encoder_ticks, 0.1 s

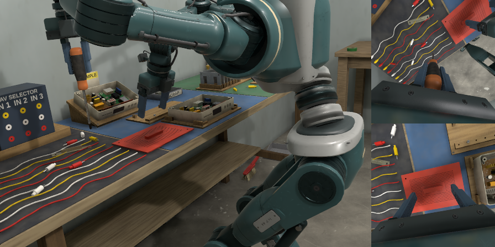R joints 101 -11 -101 93 -98 84 -68, 374 129 87, 33 -5 -94, -13 -99 1, 86. L joints 125 68 -103 103 -73 108 -23, 401 360 254, -2 1 -100, -86 -51 1, 29. Torso joints 291. Base. Camera -260 968 376, 50 -81 -31, -86 -50 -8
3197,1920,894,3105,934,3001,1280,86,3469,2823,881,3217,1223,3273,1781,29,291,0,0,2048

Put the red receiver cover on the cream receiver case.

3186,1915,883,3101,924,2993,1283,86,3469,2823,881,3216,1223,3274,1781,0,291,0,0,2048
